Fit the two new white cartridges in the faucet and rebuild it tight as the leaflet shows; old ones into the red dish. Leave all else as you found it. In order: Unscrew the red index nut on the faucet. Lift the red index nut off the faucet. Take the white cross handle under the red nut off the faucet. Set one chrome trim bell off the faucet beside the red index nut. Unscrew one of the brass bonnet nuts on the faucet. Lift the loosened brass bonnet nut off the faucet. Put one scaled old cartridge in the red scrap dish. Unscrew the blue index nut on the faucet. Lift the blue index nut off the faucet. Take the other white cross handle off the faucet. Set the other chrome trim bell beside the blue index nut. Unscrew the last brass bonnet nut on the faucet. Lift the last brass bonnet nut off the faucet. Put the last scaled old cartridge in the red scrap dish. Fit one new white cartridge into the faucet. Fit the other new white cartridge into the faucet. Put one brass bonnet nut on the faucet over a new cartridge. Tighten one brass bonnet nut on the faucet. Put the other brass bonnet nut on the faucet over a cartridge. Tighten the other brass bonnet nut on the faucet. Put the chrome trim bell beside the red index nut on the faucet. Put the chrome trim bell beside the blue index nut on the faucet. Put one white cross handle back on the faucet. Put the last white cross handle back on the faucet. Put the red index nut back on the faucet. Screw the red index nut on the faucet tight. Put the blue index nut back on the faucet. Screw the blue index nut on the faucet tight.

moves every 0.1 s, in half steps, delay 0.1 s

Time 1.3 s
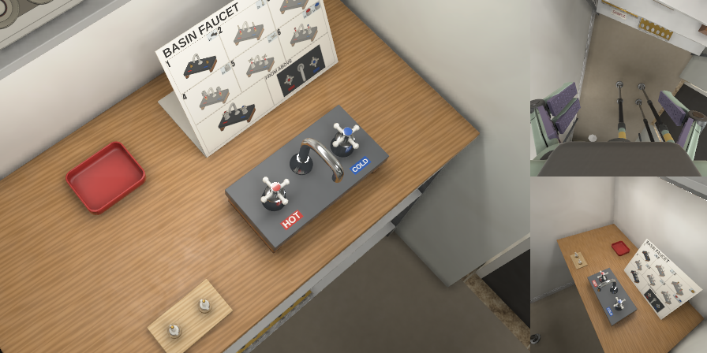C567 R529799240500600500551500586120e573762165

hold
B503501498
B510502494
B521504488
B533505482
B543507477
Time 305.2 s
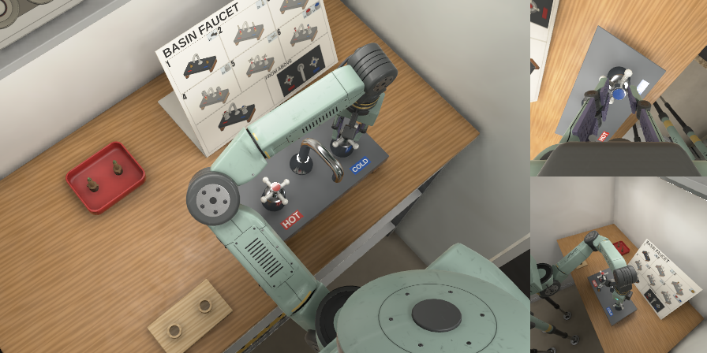C567 R560794400500600500599500486031e491757346

R500498500500390500500e505478487
R500500500499388498500e501496497
R500500500499386498500e498508505
R500500500500388500500e499504503
R500500500500388500500e499504503
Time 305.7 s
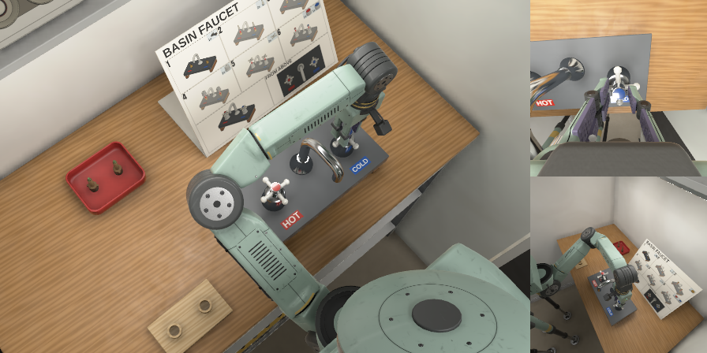C567 R560793400500600500567500575031e491755345

R500500500500388500500e499498498
R500500500500388500500e500500500
R500500500500386500500e500500500
R500500500500388500500e501496497
R500500500500388500500e500500500
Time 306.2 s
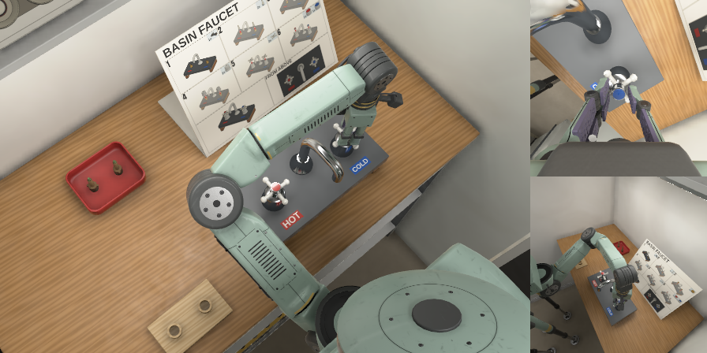C567 R560793400500600500473500596031e491755345

R500500500500388500500e502498499
R500500500500386500500e500500500
R500498500500390500500e500500500
R500498500500390500500e501496497
R500500500500386500500e501500502
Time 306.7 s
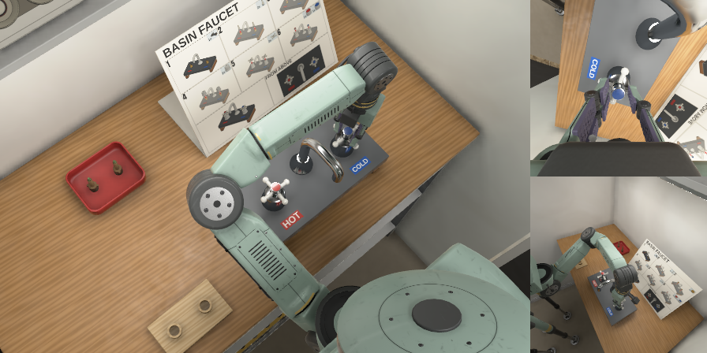C567 R560793400500600500405500531031e491755345

R500500500500388500500e498508505
R500500500500388500500e499504503
R500500500500386500500e501502502
R500500500500386500500e501496497
R500500500500388500500e500500500
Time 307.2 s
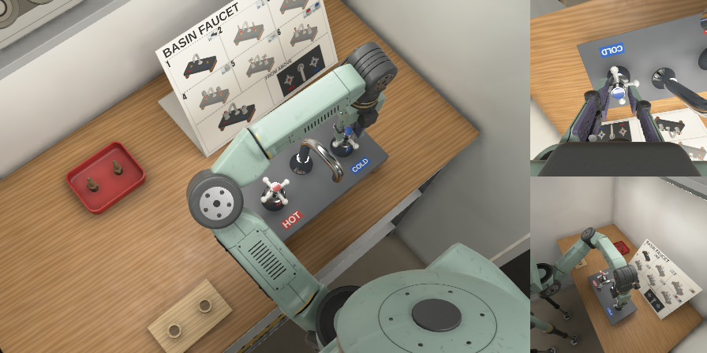C567 R560793400500600500422500437031e491755345

R500500500500388500500e500500500
R500500500500386500500e501496497
R500500500500388500500
R500498500500396500500e505472482
R500498500500432500500
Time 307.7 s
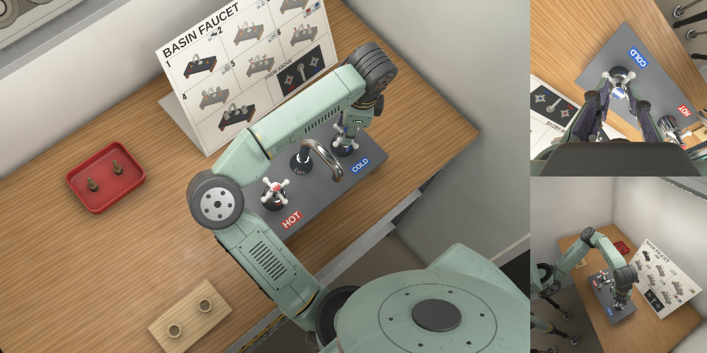C567 R560793400500600500510500400031e492751343

R500500500499472498500
hold
hold
R500500500500502500480
R500500500500506500500
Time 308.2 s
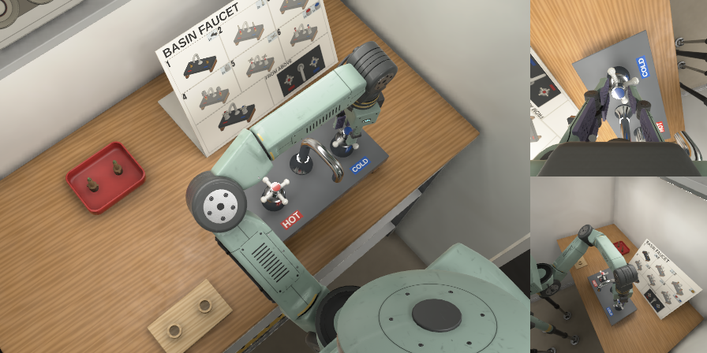C567 R560793400500600500531500405031e492751342

R500500500500516500500
R500500500500534500500e495520513
R500500500500566500500
R500500500500594500500
R500500500500606500500e495550531
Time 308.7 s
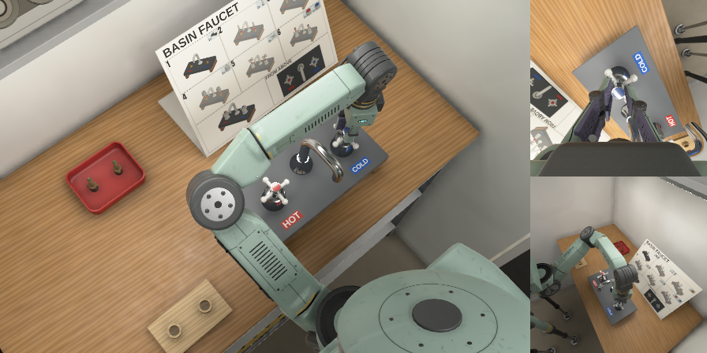C567 R560793400500600500496500400021e491756346

R500500500502610499500
R500500500502612499500e498532519
R500500500500612500500e500516509
R500500500500612500500e499498498
R500500500500614500500e499500498
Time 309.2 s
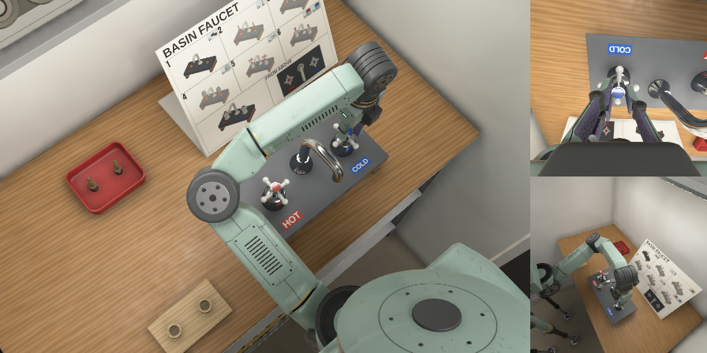C567 R560793400500600500415500447021e491763351

R500500500500614500500e498496496
R500500500499612498500e499506503
R499500498499612498500e498504501
R499500498500614500500e499500498
R499500498500614500500e499500498
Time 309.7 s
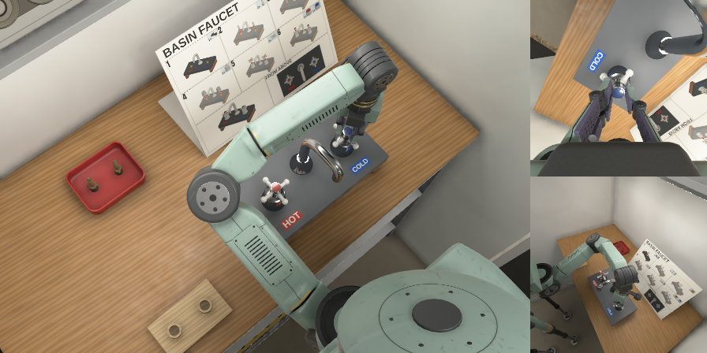C567 R560793400500600500410500543021e491763350

R499500498499610498500e498496496
R499500498498612501500e499506503
R499500498498614501500e500500500
R499500498498612501500e501502502
R499500498498612501500e499498498
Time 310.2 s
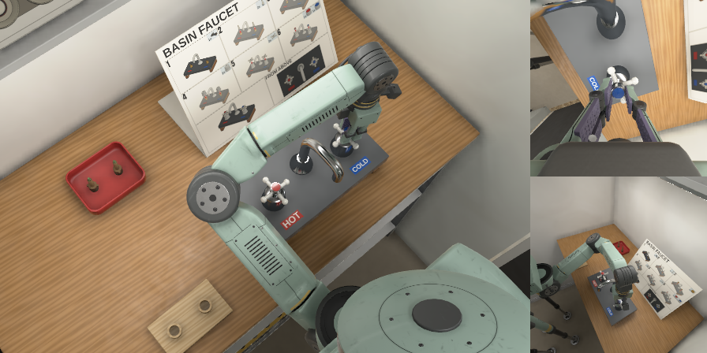C567 R560793400500600501487499599021e491763350

R497500499498612501500e499498498
R497500499498614501500e500500500
R497500499498612501500e500500500
R497500499498612501500e502504504
R497500499498612501500e499498498
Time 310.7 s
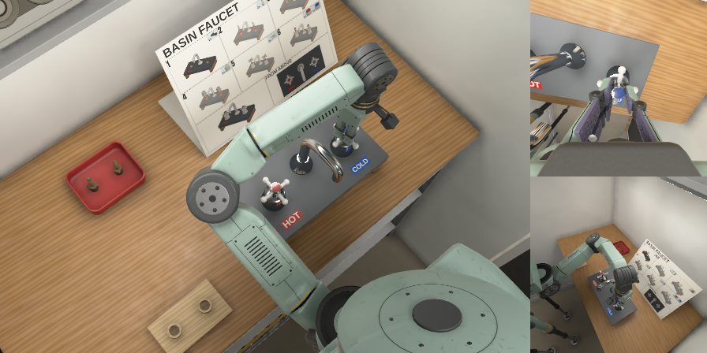C567 R560793400500600500576499565021e491764350

R497500499500612500500e500498500
R498500501501614502500e501494497
R498500501501612502500e502504504
R498500501501610502500e501502502
R498500501501604502500
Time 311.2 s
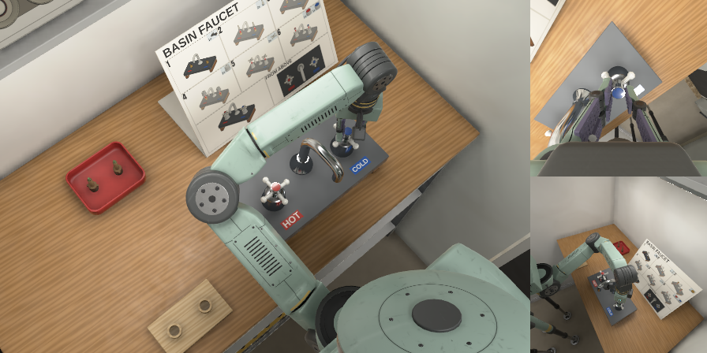C567 R560793400501600500596499472021e491764351

R498500501501568502500
hold
hold
hold
R498500501501498502510
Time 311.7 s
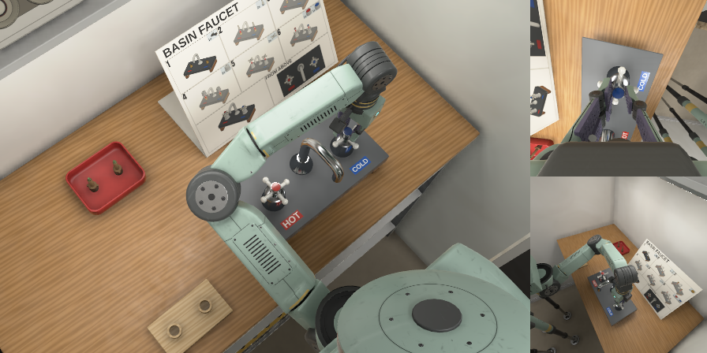C567 R560793400500600500578499437021e491767352

R498500501501496502500
R500500500500484500500e500484491
R502500499500466500500
R500500500500434500500
R500500500500406500500
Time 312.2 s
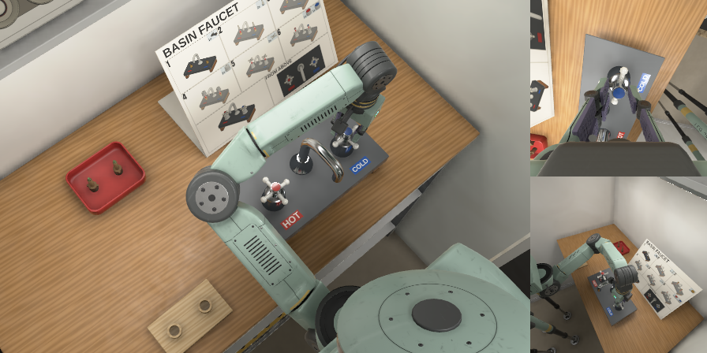C567 R560793400500600500587500451031e491763350

R500500500500390500500
R500500500500390500500
R500500500500386500500e502478486
R500500500500386500500e499498498
R500500500500386500500e499500498
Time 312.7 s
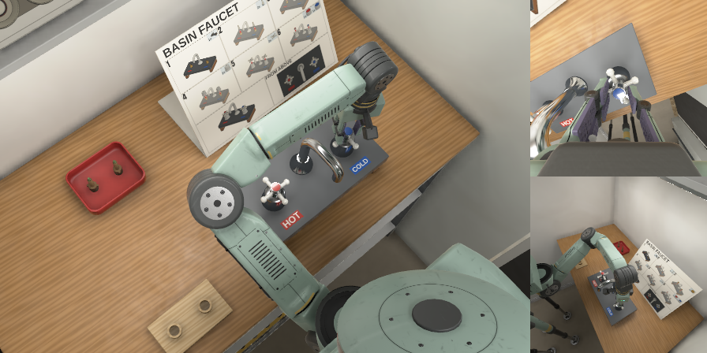C567 R560793400500600500590500543031e491755345

R500500500500388500500e500500500
R500498500500390500500e499498498
R500500500500388500500e500500500
R500500500500388500500e500502500
R500500500500388500500e501498497
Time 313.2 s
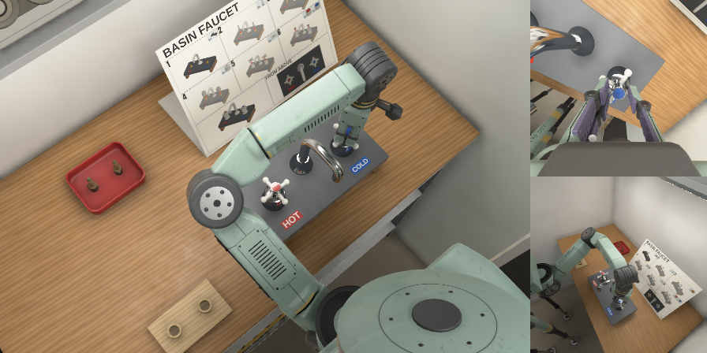C567 R560793400500600500513500599031e491755345

R500500500500388500500e500500500
R500500500500388500500e499496498
R500500500500388500500e500500500
R500500500500386500500e500500500
R500500500500386500500e499504503
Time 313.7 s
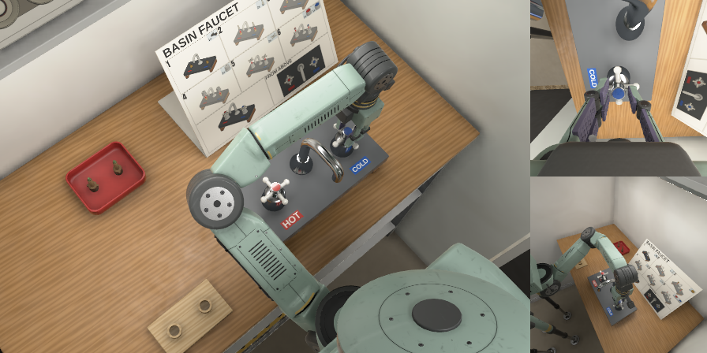C567 R560793400500600500425500566031e491755345

R500500500500388500500e499504503
R500500500500388500500e499506503
R500500500500388500500e502498499
R500500500500386500500e501500502
R500500500500388500500e502496499
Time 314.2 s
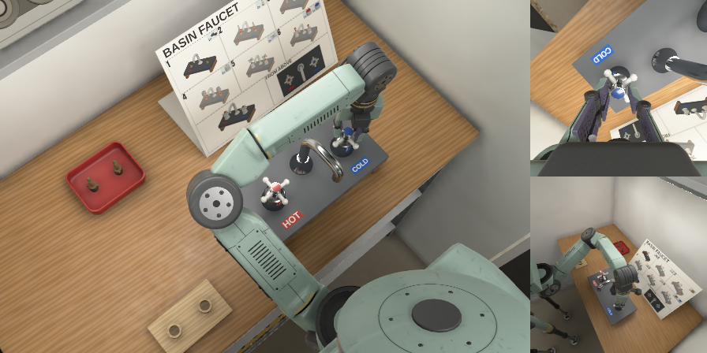C567 R560793400500600500404500471031e491755345

R500500500500390500500e500498500
R500500500500388500500e500500500
R500500500500388500500e501496497
R500500500500388500500e501502502
R500500500500388500500e502490495
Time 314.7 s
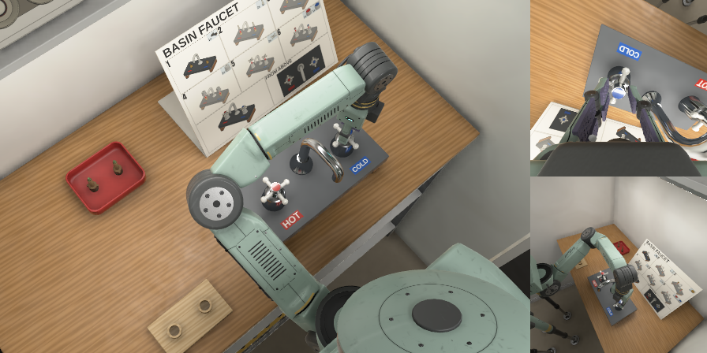C567 R559793400500600500471500404031e491755345

R500500500500394500500
R500500500500434500500
R500498500500472500500
hold
hold
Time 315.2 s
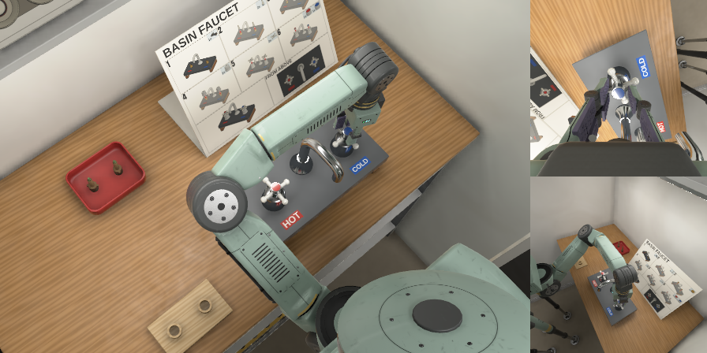C567 R560793400500600500531500405031e492750342

R500500500500502500480
R500500500500506500500
R500500500500518500500
R500500500500534500500
R500500500500564500500
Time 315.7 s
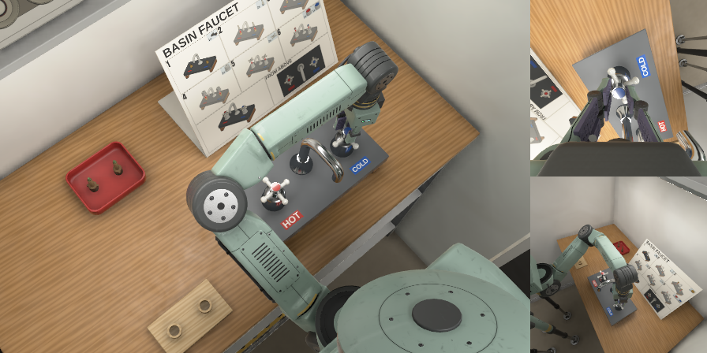C567 R560793400500600500522500403022e492752343

R500500500500592500500e491548528
R500500500500610500500
R500500500500612500500
R500500500499610498500e497530517
R500500500499610498500e498518510
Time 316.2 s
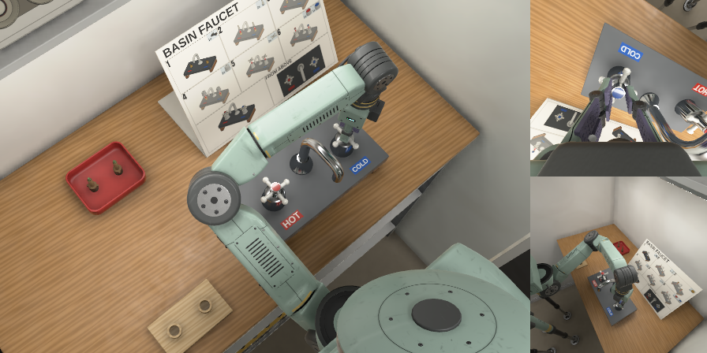C567 R560793400499600500441500419021e491762350

R500500500500612500500e499506503
R500500500502614499500e496508502
R500500500500612500500e498498496
R500500500500612500500e499498498
R500500500499614498500e498498496
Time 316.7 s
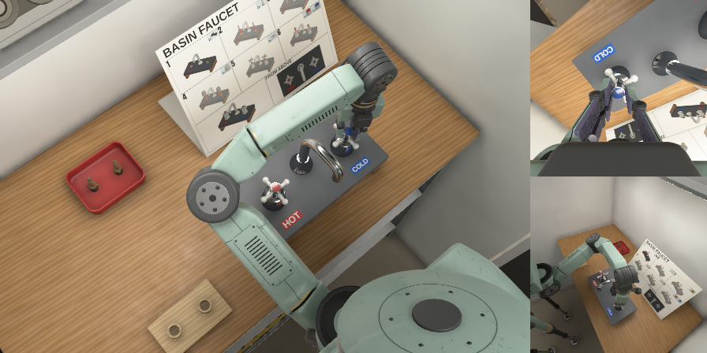C567 R560793400500600500400500504021e491763350

R499500498500612500500e496508502
R499500498500612500500e498504501
R499500498500610500500e499498498
R499500498498614501500e500500500
R499500498498612501500e501496497
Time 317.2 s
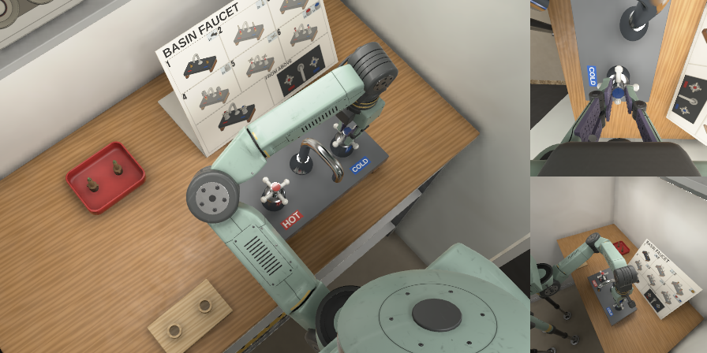C567 R560793400500600501448499586021e491763350

R499500498498614501500e499506503
R499500498498612501500e500500500
R499500498498612501500e499504503
R497500499498612501500e499496498
R497500499498612501500e501494497
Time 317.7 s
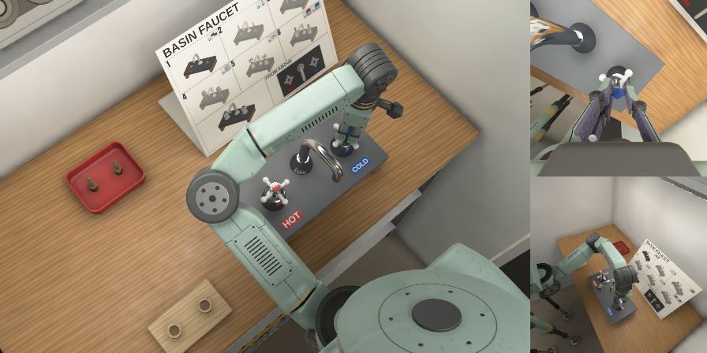C567 R560793400500600501544499590021e491764350

R497500499498612501500e500500500
R497500499498612501500e501502502
R497500499501614502500e502504504
R498500501501614502500e501496497
R498500501501612502500e499506503
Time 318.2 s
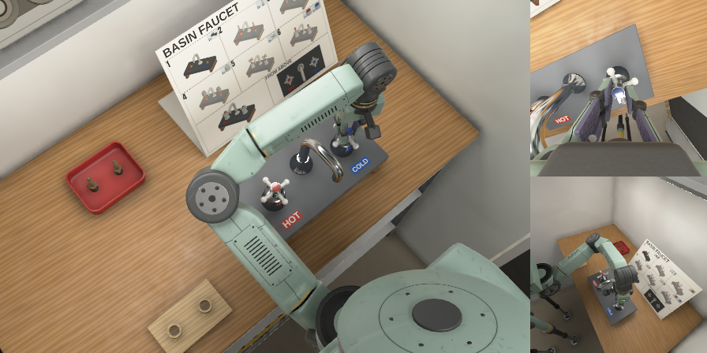C567 R560793400501600500599499512021e490764350

R498500501501612502500e500506504
R498500501501606502500e501508506
R498500501501570502500
hold
hold
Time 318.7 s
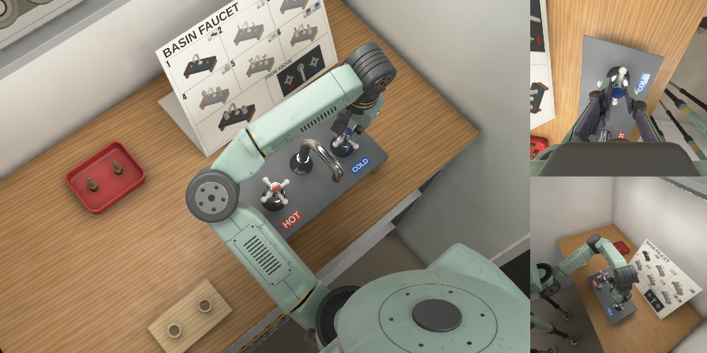C567 R560793400501600500578499437021e491766352

hold
R498500501501498502510
R498500501501496502500
R500500500501484502500
R500500500500466500500
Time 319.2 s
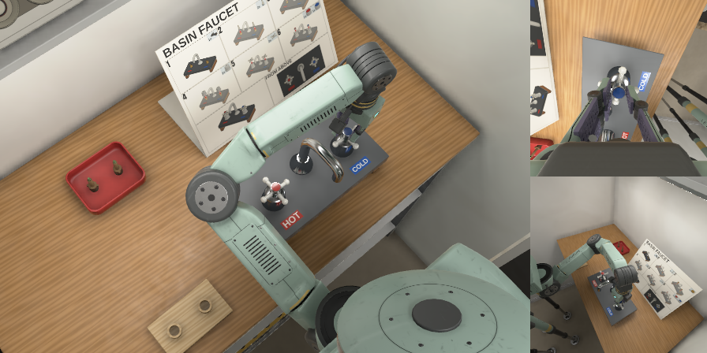C567 R559793400500600500579500439031e491765351

R500500500500434500500e500468480
R500500500500406500500
R500500500500390500500
R502500499500388500500
R500500500500388500500e504478485
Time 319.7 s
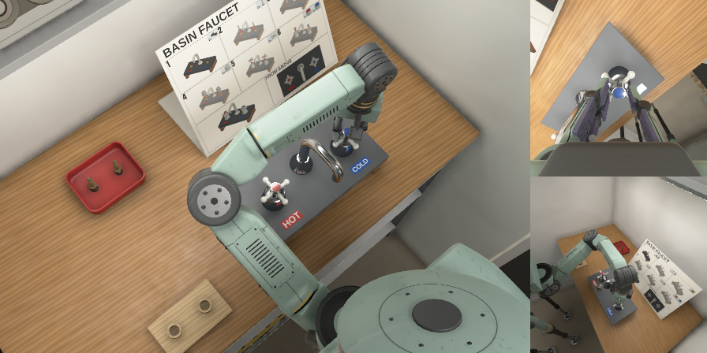C567 R560794400500600500600500505031e491755345

R500498500500388500500e498504501
R500500500501388497500e497508503
R500500500500386500500e498502501
R500500500500388500500e500500500
R501500502500390500500e502496499
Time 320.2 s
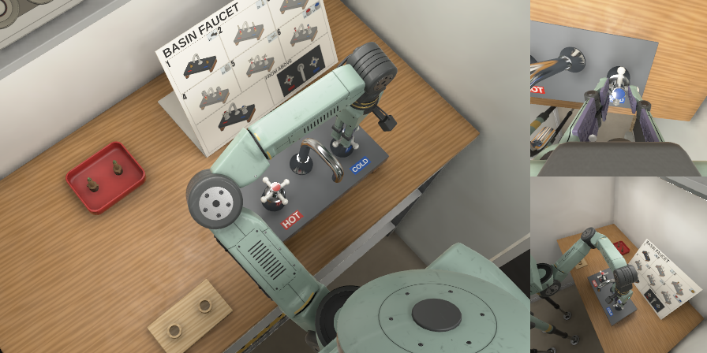C567 R560793400500600500550500587031e491755345

R498500501500388500500e500502500
R500500500500386500500e501498497
R500500500500386500500e500500500
R500500500500390500500e500500500
R500500500500388500500e499498498
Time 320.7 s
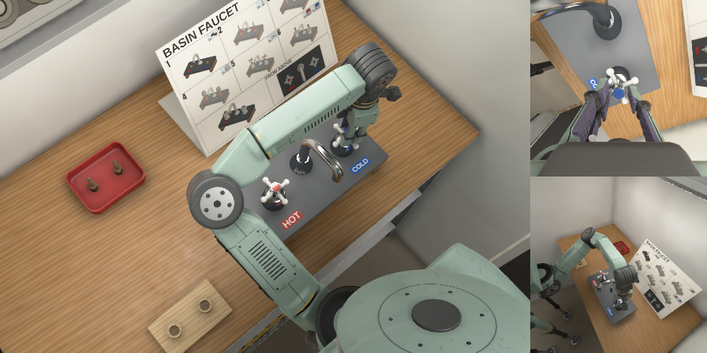C567 R560793400500600500455500589031e491755345

R500500500500388500500e500500500
R500500500500386500500e499496498
R500500500500386500500e500500500
R500500500500390500500e500502500
R502500499500388500500e499504503
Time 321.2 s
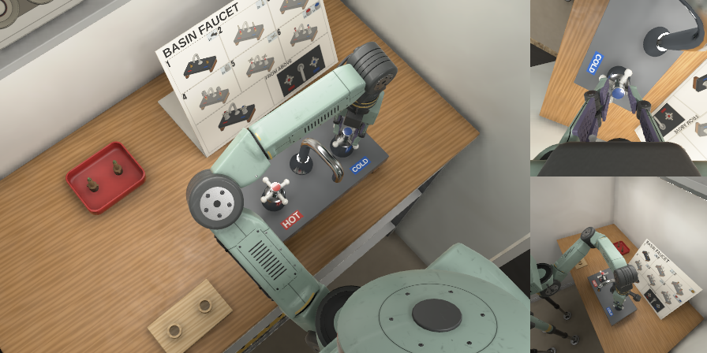C567 R559793400500600500401500512031e491755345

R500500500500386500500e499504503
R500500500500388500500e499504503
R500500500500390500500e501498497
R500500500500388500500e500500500
R500500500500388500500e499498498
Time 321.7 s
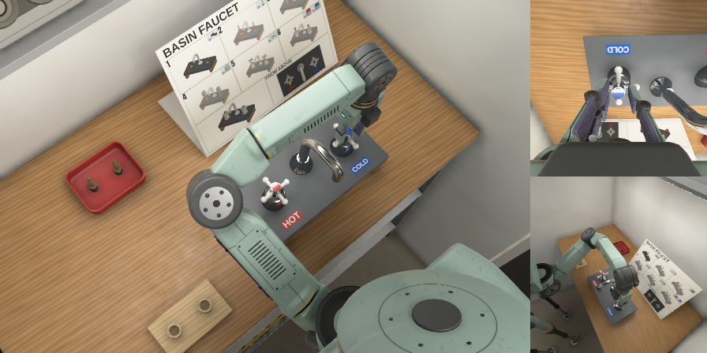C567 R560793400500600500436500423031e491755345

R500500500500386500500e500500500
R500500500500388500500
R500500500500394500500e508468479
R500500500500432500500
R500500500499472498500
